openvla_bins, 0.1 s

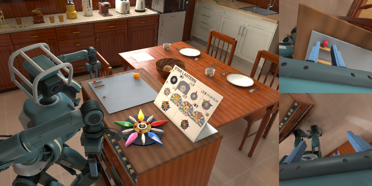R -149 233 788, -3 83 55, -1 55 -83, 110. L -354 -125 1727, -4 83 55, 81 -30 50, 30. Base. Camera 911, 2 -83 -55

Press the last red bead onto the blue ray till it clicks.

128 128 128 128 128 128 255 128 133 131 128 128 128 69 128 128 128
